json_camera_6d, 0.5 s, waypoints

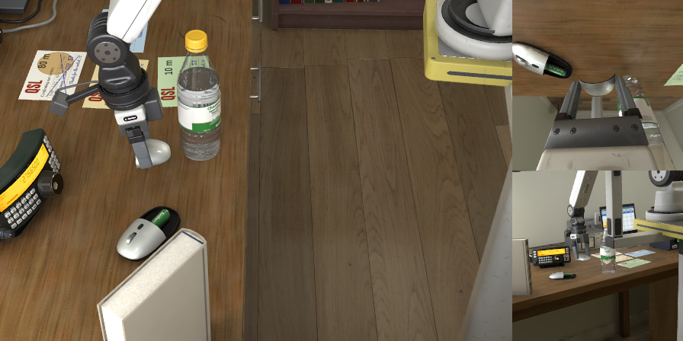R -163 -36 1242, 15 71 69, -14 -67 73, 53. Camera 907, 1 -73 -69
{"arm": {"position": [-0.163, -0.036, 1.242], "rotation": [-0.979, 0.203, 0.000, -0.140, -0.674, 0.725], "gripper": 0.053}}

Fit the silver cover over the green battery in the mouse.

{"arm": {"position": [-0.143, 0.002, 1.216], "rotation": [-0.729, 0.556, -0.400, -0.677, -0.499, 0.541], "gripper": 0.049}}
